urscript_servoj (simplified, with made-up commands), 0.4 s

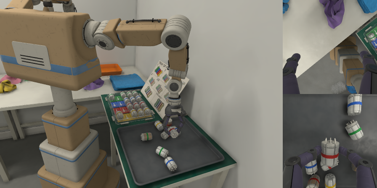R joints 35 105 -91 109 -42 -11 -35, 55 -614 95, -16 -14 -98, -61 79 -1, 33, tips 0 -25 146, 0 25 146. L joints 125 23 -111 90 -84 31 -118, 413 229 373, 0 0 -100, 0 -100 0, 126, tips 0 75 146, 0 -74 147. Torso joints 610. Base. Camera -632 -662 634, 85 28 -45, 34 -94 5
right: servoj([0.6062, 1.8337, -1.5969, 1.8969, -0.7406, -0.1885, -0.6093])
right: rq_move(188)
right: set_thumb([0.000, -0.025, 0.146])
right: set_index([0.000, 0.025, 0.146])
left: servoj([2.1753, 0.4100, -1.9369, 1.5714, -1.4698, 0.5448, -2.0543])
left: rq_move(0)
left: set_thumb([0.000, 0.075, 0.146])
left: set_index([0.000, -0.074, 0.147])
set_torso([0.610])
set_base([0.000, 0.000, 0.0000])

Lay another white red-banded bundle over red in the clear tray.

right: servoj([0.6565, 1.5816, -1.3858, 2.1768, -1.1906, -0.4219, -0.0941])
right: rq_move(218)
right: set_thumb([0.000, -0.012, 0.142])
right: set_index([0.000, 0.007, 0.140])
left: servoj([2.1761, 0.4115, -1.9352, 1.5745, -1.4699, 0.5445, -2.0519])
set_base([0.000, 0.000, 0.0004])
